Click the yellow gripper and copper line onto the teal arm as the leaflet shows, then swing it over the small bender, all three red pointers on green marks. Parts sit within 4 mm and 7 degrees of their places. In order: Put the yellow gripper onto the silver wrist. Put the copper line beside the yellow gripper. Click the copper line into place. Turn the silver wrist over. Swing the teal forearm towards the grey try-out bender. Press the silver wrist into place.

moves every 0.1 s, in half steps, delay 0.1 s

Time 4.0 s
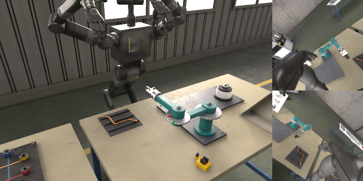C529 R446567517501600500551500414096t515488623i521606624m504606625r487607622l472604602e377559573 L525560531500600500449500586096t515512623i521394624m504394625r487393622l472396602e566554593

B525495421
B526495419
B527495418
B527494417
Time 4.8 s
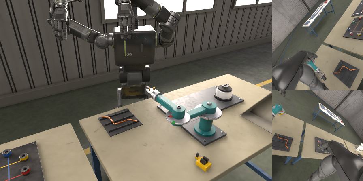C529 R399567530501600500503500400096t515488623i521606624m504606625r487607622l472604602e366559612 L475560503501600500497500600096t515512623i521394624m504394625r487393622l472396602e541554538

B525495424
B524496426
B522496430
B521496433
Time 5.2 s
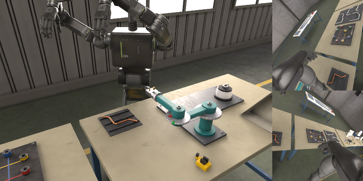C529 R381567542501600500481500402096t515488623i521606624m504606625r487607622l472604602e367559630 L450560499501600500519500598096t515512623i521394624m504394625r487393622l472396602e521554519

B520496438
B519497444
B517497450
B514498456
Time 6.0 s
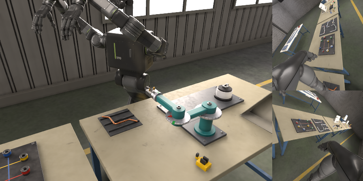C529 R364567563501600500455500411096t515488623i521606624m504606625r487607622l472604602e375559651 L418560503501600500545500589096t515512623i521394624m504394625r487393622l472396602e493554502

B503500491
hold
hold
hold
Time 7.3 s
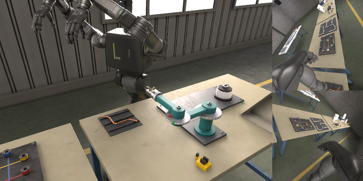C529 R363567564501600500453500412096t515488623i521606624m504606625r487607622l472604602e375559652 L432567494501600499549501587071t515497624i521411626m504409625r488409622l472406607e516553491

L619546429502506499500t500498500i500500499m500501500r500506500e635532463
L617546430501508497500t500489500i500504500m500502500r500505500l500507500e624552466
L618546427499508498500t500499500i500502500m500503500r500502500l500501500e624562475
L620548426499508498500t500497500i500505500m500505500r500503500l500503500e623566487
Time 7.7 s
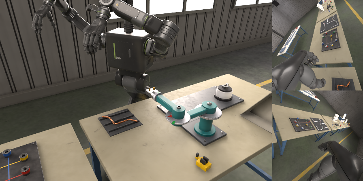C529 R363567564501600500453500412096t515488623i521606624m504606625r487607622l472604602e375559652 L455576480501600499553500585054t515486625i521417625m504416625r488419622l472417609e542561484

L622548427499508498500t500499500i500501500m500501500e622568499
L621546428499510498500t501483497i500508499m500503499e619566511
L621546428500510500500t500499500i500502500m500502500e613564523
L619548429501510497500m500502500
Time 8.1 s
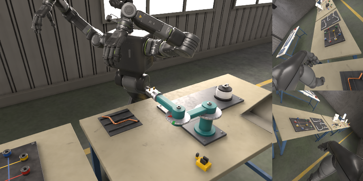C529 R363567564501600500453500412096t515488623i521606624m504606625r487607622l472604602e375559652 L479586465502600499559500581040t516477623i521424625m504420625r488421622l472419609e566575486

L618548427501508497500
L618546427499508498500
L618546427500510500500
L619548429499510498500
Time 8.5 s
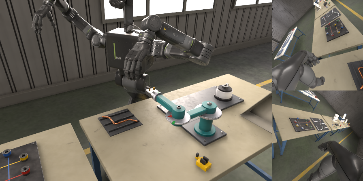C529 R364567564501600500453500412096t515488623i521606624m504606625r487607622l472604602e375559652 L502595451502600499564499577047t515484625i521422625m504421625r488421622l472419609e583586494

L619548429497510499500
L618548427497510499500
L618546427499508498500
L614546429499508498500
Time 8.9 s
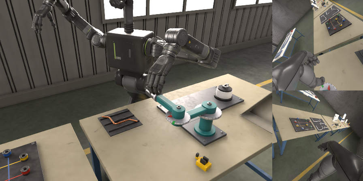C529 R364567564501600500453500412096t515488623i521606624m504606625r487607622l472604602e375559652 L526605437503600498569500573047t515484625i521422625m504421625r488421622l472419609e593592502

L614550429497508499500
L614556429497510499500
L608570434499508498500
L596586442499508498500
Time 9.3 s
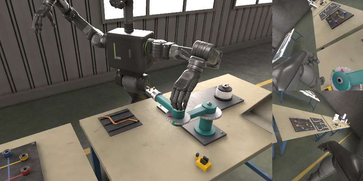C529 R364567564500600500453500412096t515488623i521606624m504606625r487607622l472604602e375559652 L548615423503600497573500568047t515484625i521422625m504421625r488421622l472419609e595595504

L578606451499508498500
L563620460497508499500e499516498
L546630471497506499500e496518497
L536636478497504499500e492522488
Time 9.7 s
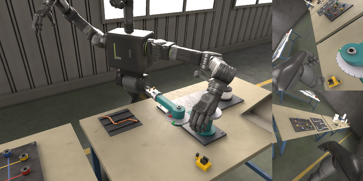C529 R364567564500600500453500412096t515488623i521606624m504606625r487607622l472604602e375559652 L564637414503600497577500564047t515484625i521422625m504421625r488421622l472419609e594598503

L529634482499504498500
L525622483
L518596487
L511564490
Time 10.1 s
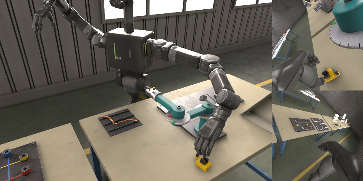C529 R364567564500600500453500412096t515488623i521606624m504606625r487607622l472604602e375559652 L570663410503600497578500563047t515484625i521422625m504421625r488421622l472419609e591604500

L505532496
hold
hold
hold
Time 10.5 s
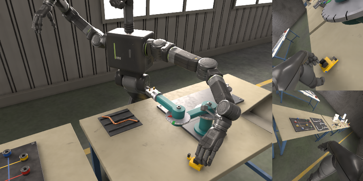C529 R364567564500600500453500412096t515488623i521606624m504606625r487607622l472604602e375559652 L571669409503600496578500563048t515484625i521421625m504421625r488421622l472419609e589606499

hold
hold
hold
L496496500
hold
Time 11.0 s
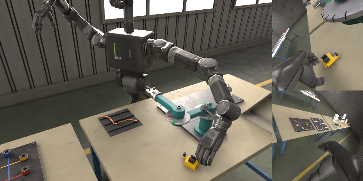C529 R364567564500600500453500412096t515488623i521606624m504606625r487607622l472604602e375559652 L571669409503600496578500563048t515484625i521422625m504421625r488421622l472419609e589606499

hold
hold
L488486499504496505500
L476476501512492510500
L456478501521484521500
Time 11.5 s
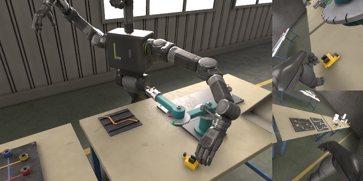C529 R364567564500600500453500412096t515488623i521606624m504606625r487607622l472604602e375559652 L570667409502600498577500564048t515484625i521422625m504421625r488421622l472419609e589605498

L444490505529480528500
L451508504526482525500
L468520502517488516500
L485516501
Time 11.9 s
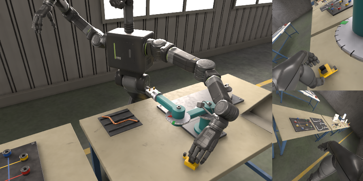C529 R364567564500600500453500412096t515488623i521606624m504606625r487607622l472604602e375559652 L560667411485598514569500572048t515484625i521422625m504421625r488421622l472419609e584608495

hold
L498500501
L498500501500500500500
hold
L498504501
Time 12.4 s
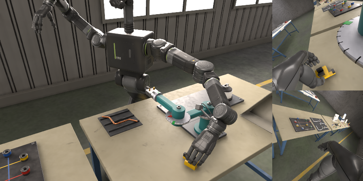C529 R364567564500600500453500412096t515488623i521606624m504606625r487607622l472604602e375559652 L559668411483597515568500574048t515484625i521422625m504421625r488421622l472419609e584608494

L499514503
L499522503502500499500t500494500i500505500m500505500r500506500l500506500
L500522500t500489500i500511500m500511500r500511500l500512500
L500516500t500488500i500512500m500512500r500512500l500512500
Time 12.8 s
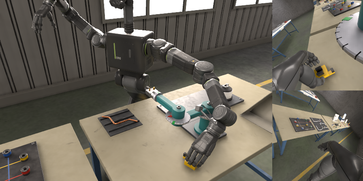C529 R364567564500600500453500412096t515488623i521606624m504606625r487607622l472604602e375559652 L559672411483597516568500573042t515481625i521425625m504424625r488424622l472423609e583610494

L500506500500498500500t500489500i500512500m500512500r500512500l500512500
L500500500t500492500i500508500l500505500
Lt500497498i500501499m500499499r500503500
Lt501488495i500504497m500500498
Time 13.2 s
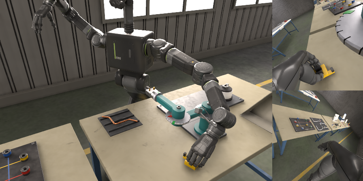C529 R364567564500600500453500412096t515488623i521606624m504606625r487607622l472604602e375559652 L559673411483597516567500574022t515473625i521435626m504435626r488438622l472435609e583610494

Lt502480493i499508497m500502498r500499500
Lt502483494i499509497m500504498
Lt502483495i499512497m500507498r500502500l500502500
Ri499500500m500493500r500499500
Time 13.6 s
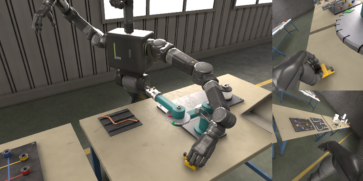C529 R364567564500600500453500412096t515488623i521606624m504606625r487607622l472604602e375559652 L559673411483597516567500574021t515469623i521433625m504433625r488437622l472435609e583610494

Ri497500500m500467494r500480501l501492504 Lt501484495
Ri495500500m501445473r501448487l503463506
Rm502451457r502438457l507439486
Ri497500500m502474462r502461448l506449460
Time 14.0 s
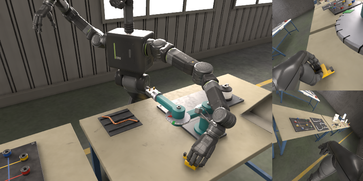C529 R364567564500600500453500412078t515488623i517605624m505558608r488565615l474577609e375559652 L559673411483597516567500574021t515470623i520434625m504434625r488439622l472437609e583610494

Rm501493480r502488463l504476457
Rm500498493r501499488l500497473
Rm500500495r500500498l500500490
Rr500500498l500500496 L498496501
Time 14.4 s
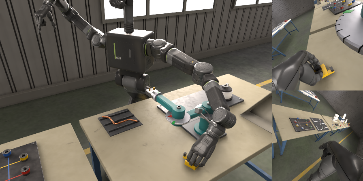C529 R364567564500600500453500412071t515488623i515605624m506543578r490540569l479539563e375559652 L559673411483597516567500574021t515470623i520434625m504434625r488439622l472437609e583610494

Rr500501497 L497480499
Rr500500498 L499460498
Rr500500499 L500428496500498500500e512466507
L500404496500494500500e518458509
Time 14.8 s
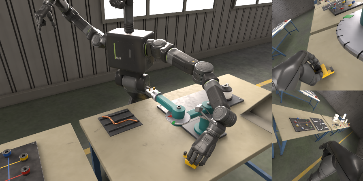C529 R364567564500600500453500412072t515488623i515605624m506544575r490540567l478539560e375559652 L559669411483597516567500574021t515470623i520434625m504434625r488439622l472437609e585607495

L499378494500492500500e517454512
L499366494500488500500e514456506
L498362492500486500500
L495364494500484500500
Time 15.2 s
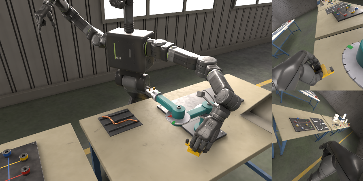C529 R364567564500600500453500412072t515488623i515605624m506544575r490540567l478539560e375559652 L559645409482597515562500579021t515470623i520434625m504434625r488439622l472437609e587598496

L484366499500484500500
L468370507500482500500
L438388519500482500500
L411408532500482500500
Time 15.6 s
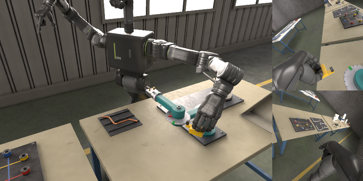C529 R364567564500600500453500412072t515488623i515605624m506544575r490540567l478539560e375559652 L555620410480597512552500585021t515470623i520434625m504434625r488439622l472437609e588592497

L390436543502482499500e507484510
L379458548502480499500e504484507
L373472551500480500500
L374480552500480500500
